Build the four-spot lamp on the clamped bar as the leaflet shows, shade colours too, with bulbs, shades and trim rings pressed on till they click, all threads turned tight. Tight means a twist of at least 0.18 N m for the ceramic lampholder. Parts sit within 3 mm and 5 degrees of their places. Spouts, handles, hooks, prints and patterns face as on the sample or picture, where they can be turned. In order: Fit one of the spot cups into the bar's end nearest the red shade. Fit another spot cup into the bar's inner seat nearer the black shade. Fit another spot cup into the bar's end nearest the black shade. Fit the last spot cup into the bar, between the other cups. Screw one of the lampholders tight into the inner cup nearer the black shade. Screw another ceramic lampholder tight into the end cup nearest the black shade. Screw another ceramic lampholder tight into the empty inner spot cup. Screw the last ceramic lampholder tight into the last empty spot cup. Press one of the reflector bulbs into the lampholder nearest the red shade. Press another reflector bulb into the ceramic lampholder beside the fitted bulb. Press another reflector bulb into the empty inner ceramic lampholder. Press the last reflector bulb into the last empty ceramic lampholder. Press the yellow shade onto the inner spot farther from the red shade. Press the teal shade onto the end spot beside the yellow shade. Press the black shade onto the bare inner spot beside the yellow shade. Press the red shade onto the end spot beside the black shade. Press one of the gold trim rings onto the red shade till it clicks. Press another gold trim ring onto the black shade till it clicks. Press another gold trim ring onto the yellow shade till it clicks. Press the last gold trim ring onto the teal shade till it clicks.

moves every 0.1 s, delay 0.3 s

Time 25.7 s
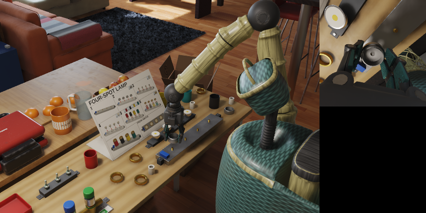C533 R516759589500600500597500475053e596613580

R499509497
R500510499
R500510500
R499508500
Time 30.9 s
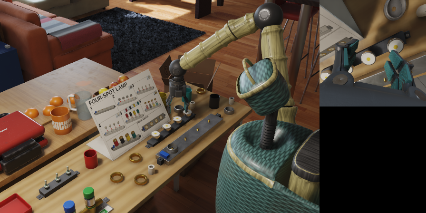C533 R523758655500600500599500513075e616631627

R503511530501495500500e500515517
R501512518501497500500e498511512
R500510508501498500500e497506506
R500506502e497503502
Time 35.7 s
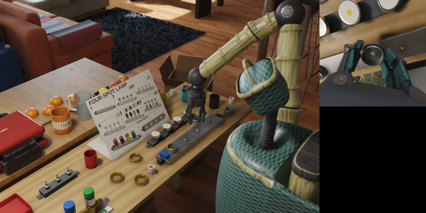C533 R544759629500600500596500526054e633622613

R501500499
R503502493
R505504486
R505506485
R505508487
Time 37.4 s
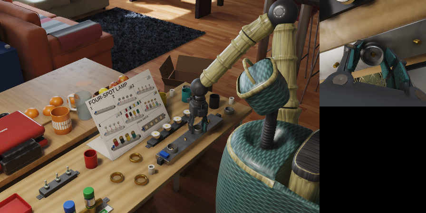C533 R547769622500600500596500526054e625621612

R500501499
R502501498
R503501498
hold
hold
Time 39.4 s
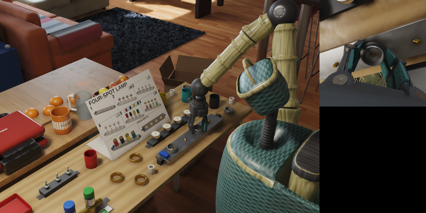C533 R547769622500600500596500526054e625621612

hold
hold
R500493499
R500482499e518498495
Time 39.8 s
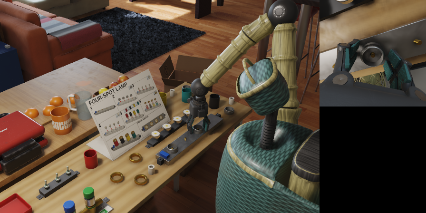C533 R547770623500600500596500526070e625621612

R501477501e523499495
R504482504e520500497
R505487506e518502501
R505489506e528512518
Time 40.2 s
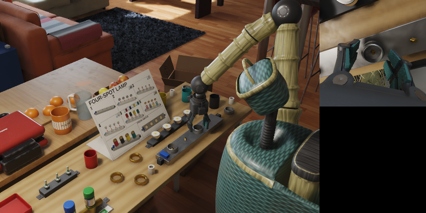C533 R547763623500600500596500526070e631621611

R508490509500500500505e541527537
R514496515e547536545
R517500519e548543545
R517501519e548549544
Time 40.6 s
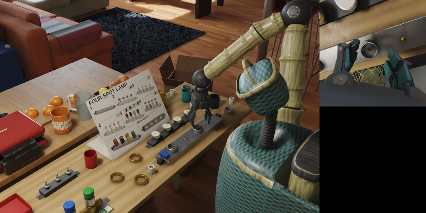C533 R550758625500600500596500527070e644626618

R518501521e547554541
R520503523e546559538
R521504523e544564535
R520504522e540566531
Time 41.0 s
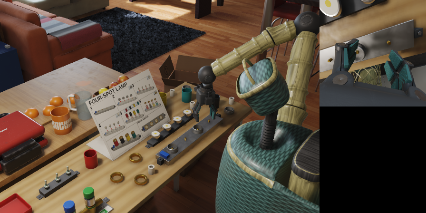C533 R557758634500600500596501527075e665647637

R520504522e537569526
R521504523e534570521
R522504524e532571516
R523504525e527571512
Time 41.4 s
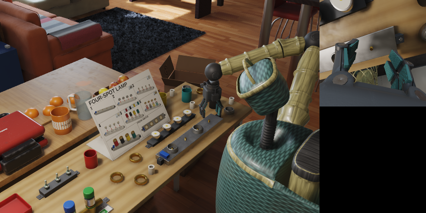C533 R566760645499600500596501526075e684676651

R524504526e525573508
R524504527e518571505
R526505529e516571501
R529505532
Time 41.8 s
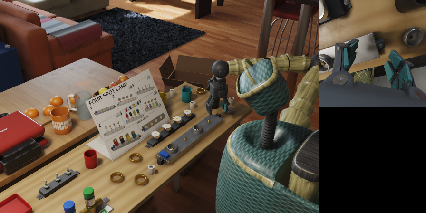C533 R576761656499600500596501526075e697709657

R529505531
R525504527e510532492
R518502520e510512492
R514500516
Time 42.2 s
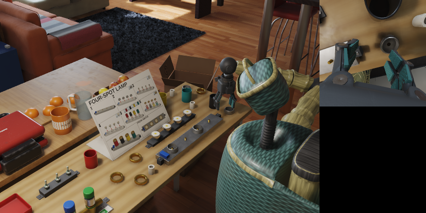C533 R589764670499600499596501526075e704740656

R510500510
R503500503501500499500
hold
hold
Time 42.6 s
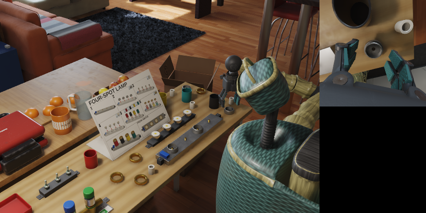C533 R594764676499600500596501527075e707744653

hold
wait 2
R500498499
hold
R499499499
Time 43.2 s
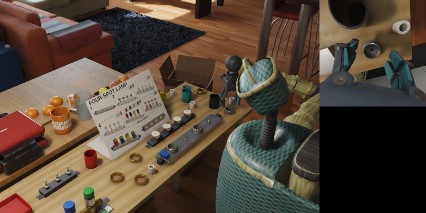C533 R594764676500600500596500527075e707744653

hold
hold
R500508497
R500516495e505504496
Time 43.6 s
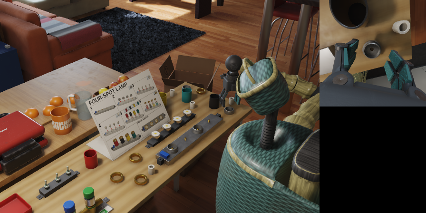C533 R594764676500600500596500527075e706744653

R500520495
R500520497
R500516499
R500511499
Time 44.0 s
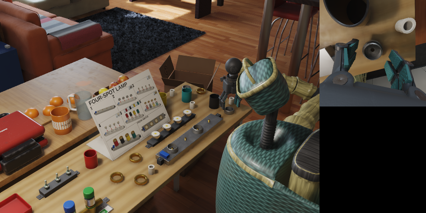C533 R594770675500600500596500527075e708745652

R500505499
hold
hold
R499499500500500500460
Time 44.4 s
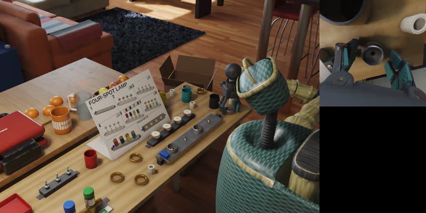C533 R595775675500600500596500527075e709747651

R499499500500500500460
R500500499500500500460
R500500499500500500460
R500500499500500500490
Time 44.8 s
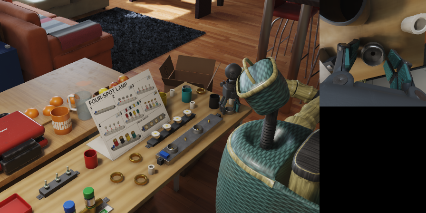C533 R594775675500600500596500527054e709747651

R499500500500500500490
R499500500500500500490
hold
R500500499
hold
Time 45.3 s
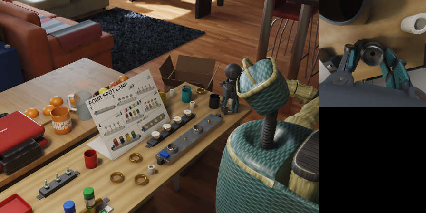C533 R594775675500600500596500527054e709747651

hold
hold
R499490499500499500500
R496479497500498500500
R487472490500495500500
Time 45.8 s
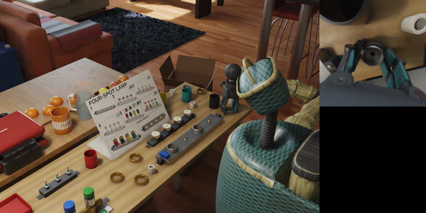C533 R594775675500600500596500527054e709747651

R477473483500492500500
R468479476500491500500
R462486472500490500500
R459491470500490500500
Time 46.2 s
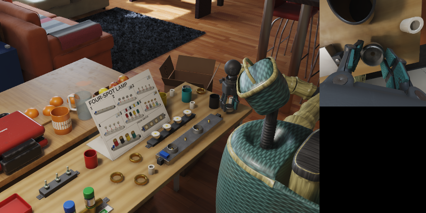C533 R591767672500600500595500532054e705738655

R460494470499490501500
R462495472499490501500
R464495474499491501500e467463510
R470496478499493501500
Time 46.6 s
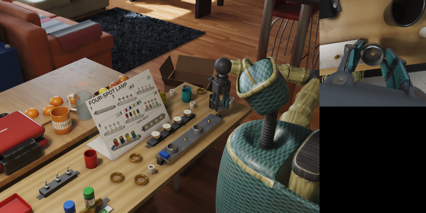C533 R575761660501600501589499545054e692715661

R478497483500495501500
R486497490500497501500
R491498494
R495499497
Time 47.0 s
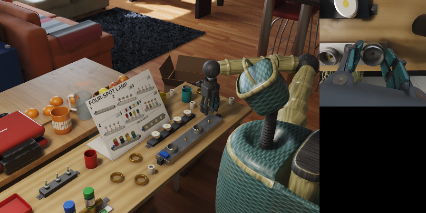C533 R561759649501600500583499556054e679701665

R499500499500499500500
hold
R500500499500500500500
R500500498
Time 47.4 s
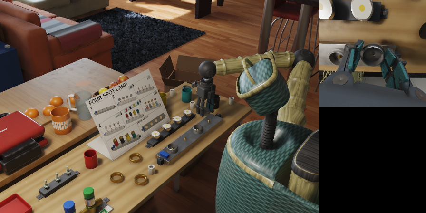C533 R558759647500600500582500558054e677698665

R505502494
R510504489
R512506487
R511507489
